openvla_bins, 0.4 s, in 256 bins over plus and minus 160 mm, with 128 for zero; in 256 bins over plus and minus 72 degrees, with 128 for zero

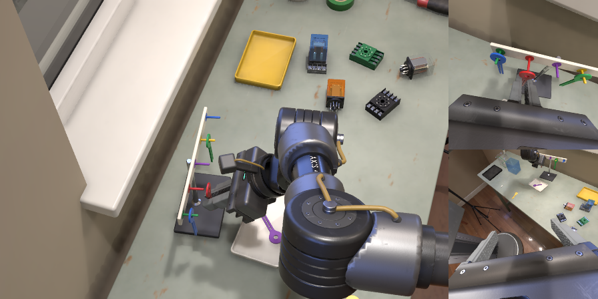R 557 -223 1097, -56 75 35, -57 -66 49, 110. L -21 86 1241, -66 31 68, 18 -82 54, 8. Camera 1191, -6 -56 -83

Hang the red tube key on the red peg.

128 128 128 128 128 128 255 125 128 128 128 128 128 0
